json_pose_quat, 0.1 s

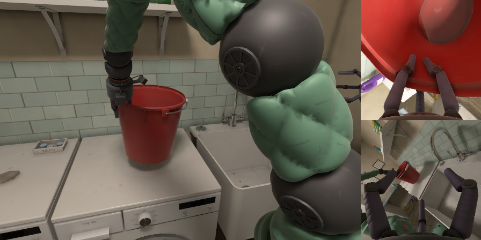R 494 -410 1216, 67 74 -7, 71 -66 -23, 102. L 592 444 1133, 45 5 -89, -43 -87 -26, 27. Camera -118 415 1393, 89 -24 -39, -26 -97 2
{"right": {"position": [0.494, -0.410, 1.216], "rotation": [0.347, -0.699, -0.218, -0.586], "gripper": 0.102}, "left": {"position": [0.592, 0.444, 1.133], "rotation": [0.080, -0.942, 0.245, -0.216], "gripper": 0.027}}

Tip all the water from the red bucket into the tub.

{"right": {"position": [0.494, -0.411, 1.216]}, "left": {"position": [0.604, 0.373, 1.134], "rotation": [0.047, -0.921, 0.309, -0.234], "gripper": 0.000}}
